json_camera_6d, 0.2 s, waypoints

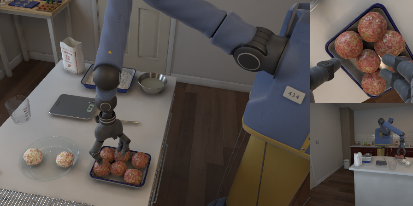R -176 209 1136, -2 82 57, 78 -35 52, 75, tips 0 -50 177, 15 47 178, -15 48 178. Base. Camera 1890, 6 -78 -62
{"arm": {"position": [-0.176, 0.209, 1.136], "rotation": [-0.627, -0.459, 0.629, 0.778, -0.345, 0.524], "gripper": 0.075, "thumb": [0.000, -0.050, 0.177], "index": [0.015, 0.047, 0.178], "middle": [-0.015, 0.048, 0.178]}, "base": [0.000, 0.000, 0.000]}

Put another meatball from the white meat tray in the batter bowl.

{"arm": {"position": [-0.153, 0.213, 1.135], "rotation": [-0.528, -0.484, 0.698, 0.849, -0.283, 0.446], "gripper": 0.075, "thumb": [0.000, -0.050, 0.177], "index": [0.015, 0.048, 0.178], "middle": [-0.015, 0.048, 0.178]}, "base": [0.000, 0.000, 0.000]}
